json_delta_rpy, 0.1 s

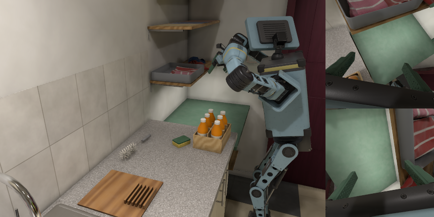R 414 -95 1271, 53 0 -85, 85 1 53, 110. L 373 162 1299, 51 -39 -76, -61 -79 0, 110. Base. Camera 22 1726 1659, 40 -84 -36, -91 -42 -2

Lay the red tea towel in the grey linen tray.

{"done": true}
